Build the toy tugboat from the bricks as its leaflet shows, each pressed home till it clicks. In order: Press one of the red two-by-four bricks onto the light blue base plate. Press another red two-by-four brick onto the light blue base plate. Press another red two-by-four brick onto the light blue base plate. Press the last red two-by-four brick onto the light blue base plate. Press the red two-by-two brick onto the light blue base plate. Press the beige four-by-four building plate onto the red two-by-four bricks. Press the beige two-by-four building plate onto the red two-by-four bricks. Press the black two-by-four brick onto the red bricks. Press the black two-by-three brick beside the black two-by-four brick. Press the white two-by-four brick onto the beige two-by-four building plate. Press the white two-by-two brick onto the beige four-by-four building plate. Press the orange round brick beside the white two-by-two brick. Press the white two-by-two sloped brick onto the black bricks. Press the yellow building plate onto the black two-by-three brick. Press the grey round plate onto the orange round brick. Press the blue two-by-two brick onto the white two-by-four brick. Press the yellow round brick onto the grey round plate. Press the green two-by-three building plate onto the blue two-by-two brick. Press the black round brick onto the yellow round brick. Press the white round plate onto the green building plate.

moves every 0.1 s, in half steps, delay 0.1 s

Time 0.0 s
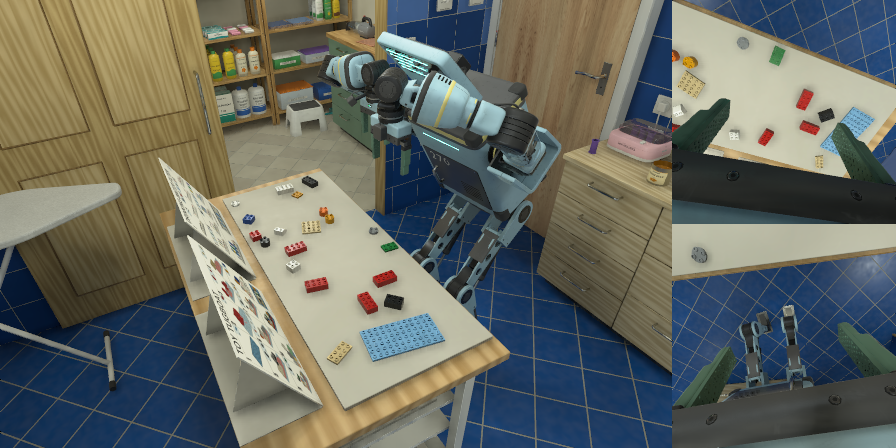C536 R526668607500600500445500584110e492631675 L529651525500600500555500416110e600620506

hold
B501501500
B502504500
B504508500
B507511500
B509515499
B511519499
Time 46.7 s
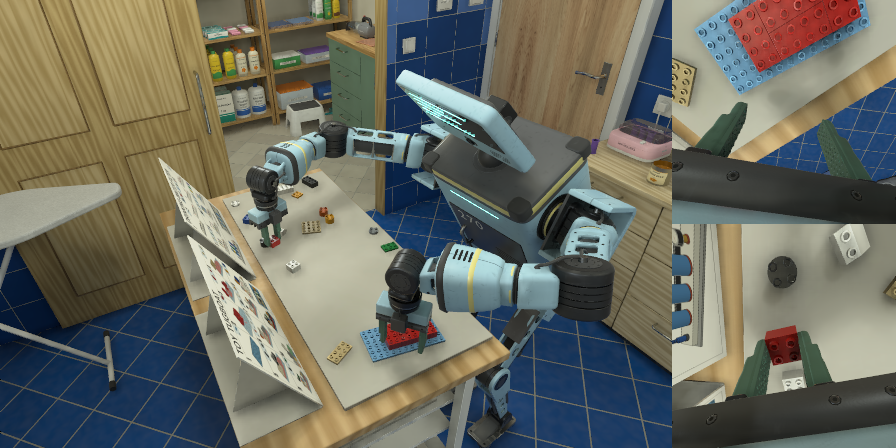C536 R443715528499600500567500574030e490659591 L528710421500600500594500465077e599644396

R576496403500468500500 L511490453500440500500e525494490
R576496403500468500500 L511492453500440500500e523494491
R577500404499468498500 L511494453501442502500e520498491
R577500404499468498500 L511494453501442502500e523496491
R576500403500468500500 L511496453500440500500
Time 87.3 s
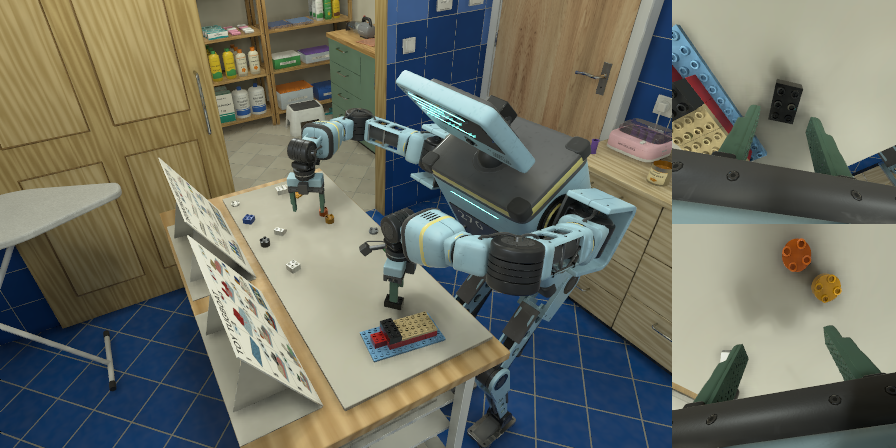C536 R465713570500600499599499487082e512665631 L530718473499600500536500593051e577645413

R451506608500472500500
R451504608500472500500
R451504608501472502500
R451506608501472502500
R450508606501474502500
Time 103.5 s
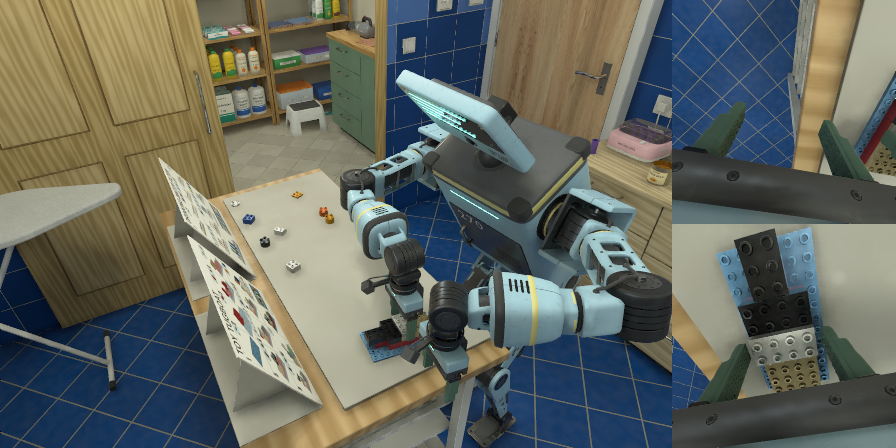C536 R531719443501600499468502595076e507665518 L543709397500600500469500595080e619647387

R501478502502498499500
R501466502
R495464503500502500500
R485474513500506500500
R472486527500512500500
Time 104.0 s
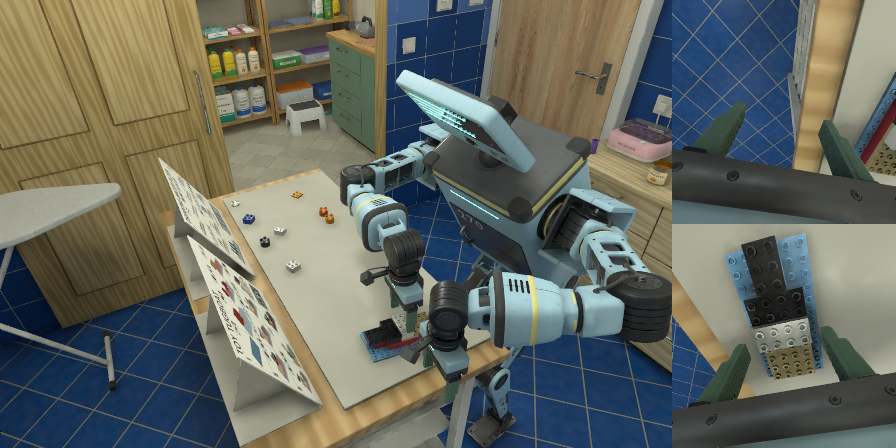C536 R530711444502600499469501595076e506661520 L543709396500600500469500595080e619647387

R454492542500520500500
R437496559500528500475
R423498571500534500500
R414500580501538502500
R412502584503538500500
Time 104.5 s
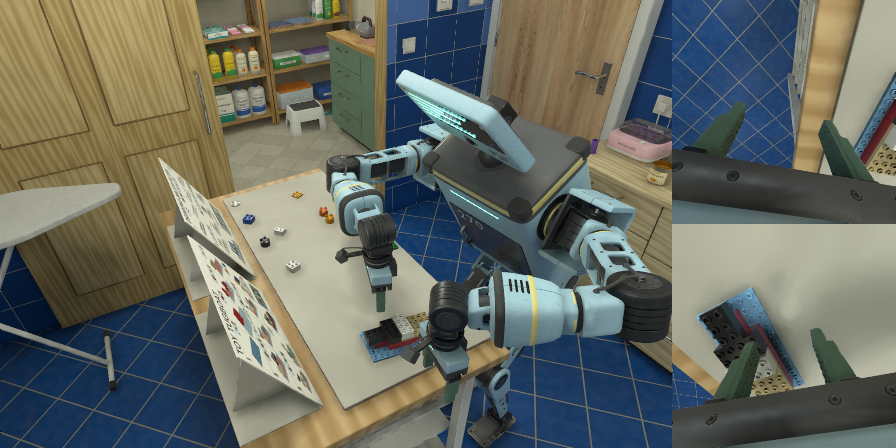C536 R512710461501600499496501600051e495660538 L543709397500600500469500595080e619647387

R412504584502538499500
R413506581500538500500
R413506581501538502500e480500590
R414508583503538500500e486498578
R413508581502538499500
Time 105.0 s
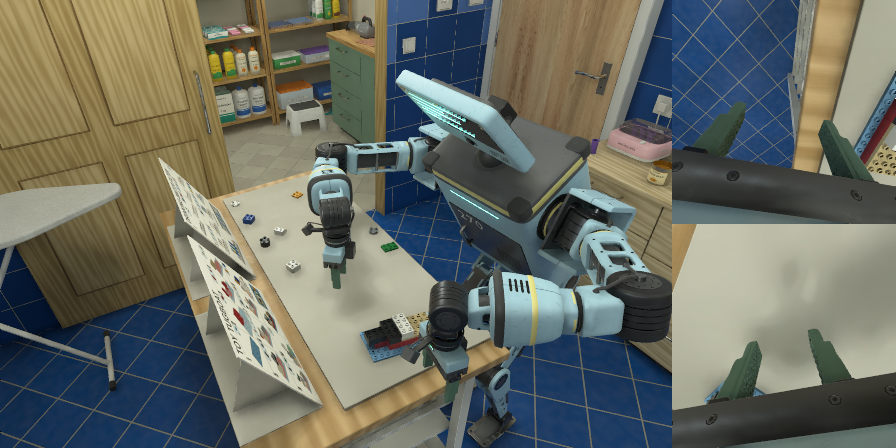C536 R490711481500600499528501596051e489661557 L543709397500600500469500595080e619647387

R413510581500538500500
R413510581501538502500
R414512580503538500500
R422514574502536499500
R433514562500530500500
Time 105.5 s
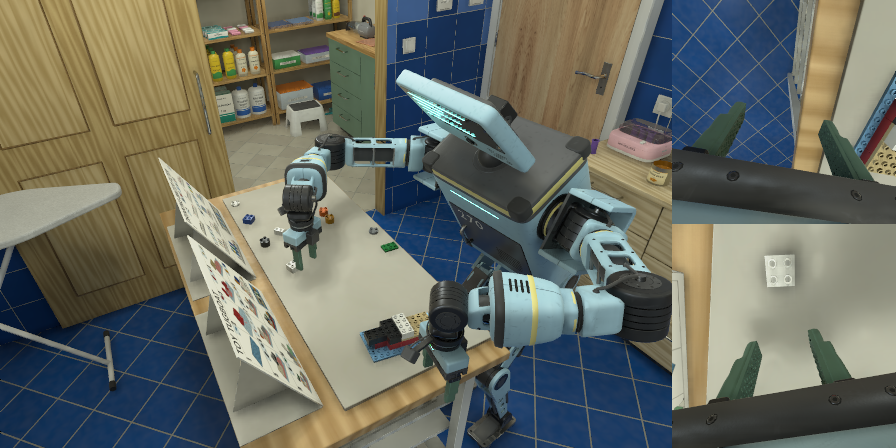C536 R464714505501600500563500578051e488664579 L543709397500600500469500595080e619647387

R449514546501522502500
R467514530501514502500
R483512517501508502500
hold
R498500501500500500500
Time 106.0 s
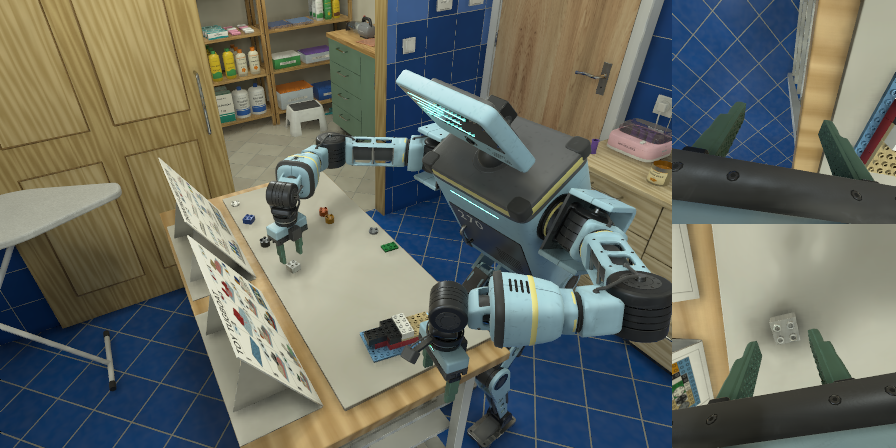C536 R456717512500600500572500569051e488665584 L543709397500600500469500595080e619647387

hold
hold
R502508499
R502520499e500498500
R502532499e500506500
R501536502
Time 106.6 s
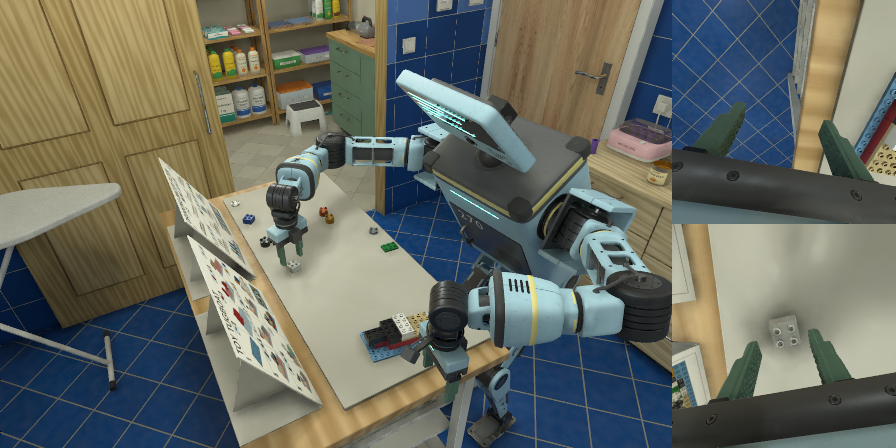C536 R456721512500600500572500569051e488666584 L543709397500600500469500595080e619647387

R501534502
R501524502
R502514499
R500504500
hold
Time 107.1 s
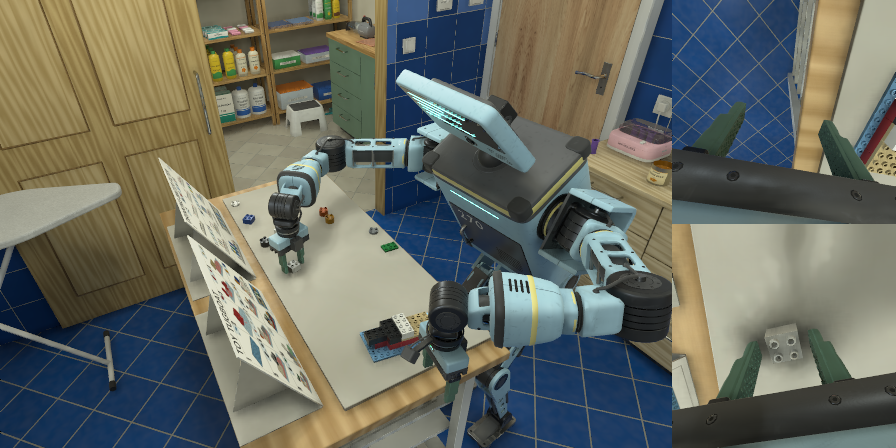C536 R457727512500600500572500570051e488669584 L543709397500600500469500595080e619647387

R500500500500500500460
R500500500500498500460
R500500500500498500460
R500500500500500500469
hold
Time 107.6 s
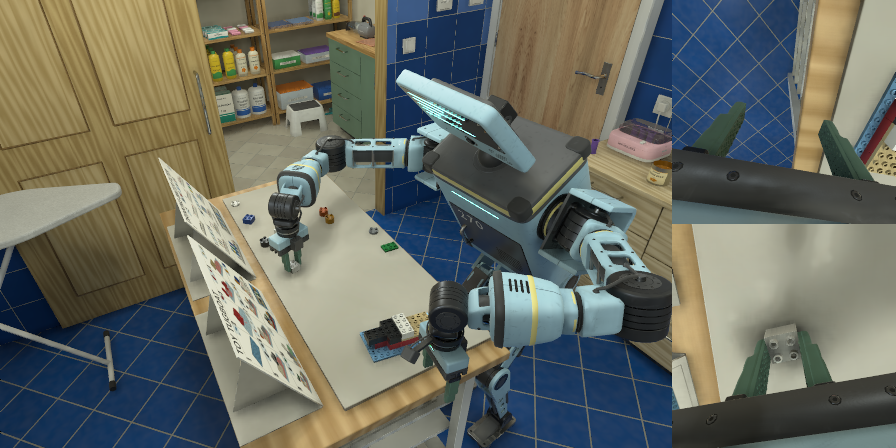C536 R457727512500600500571500570030e488669584 L543709397500600500469500595080e619647387

hold
R503490498
R508478494500498500500
R523464481500490500500
R542458466500482500500
R562456449500476500500
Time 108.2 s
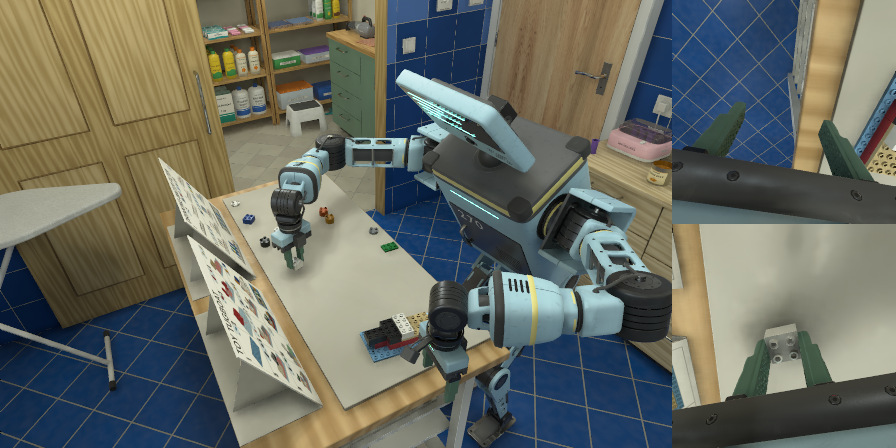C536 R462720508500600500566500575030e488666582 L543709397500600500469500595080e619647387

R577458436500470500500
R585464430500466500500e498478448
R590470427500466500500e499480440
R590476427500466500500e502486433
R592478426499464498500e505486428
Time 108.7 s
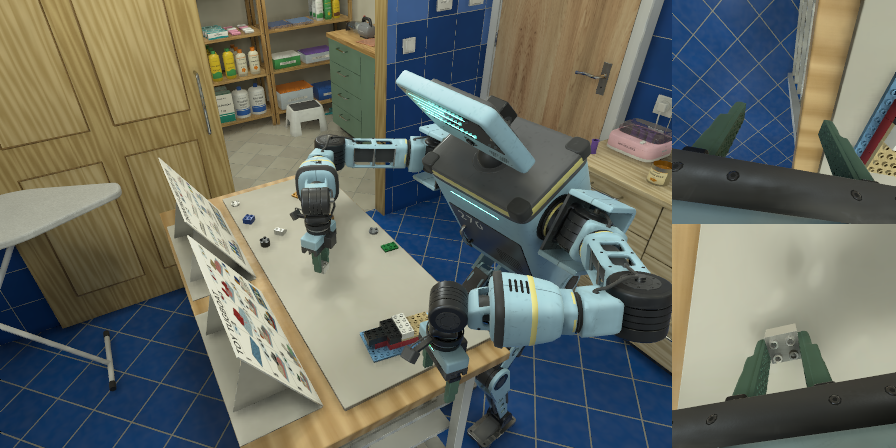C536 R485711490499600500541500591030e488661568 L543710397500600500469500595080e619647387

R591480424499464498500
R591486424500464500500
R591488424500464500500
R591490424499464498500
R594494424499464498500
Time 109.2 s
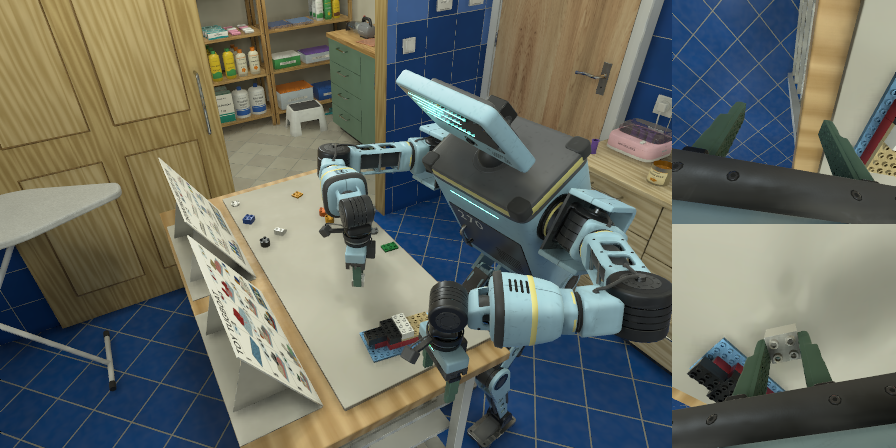C536 R510707469500600500507500600030e492659545 L543709397500600500469500595080e619647387

R592496426500464500500
R592500426500464500500
R588506426500466500500e551496416
R574514438499470498500e547500428
R557518453497476500500
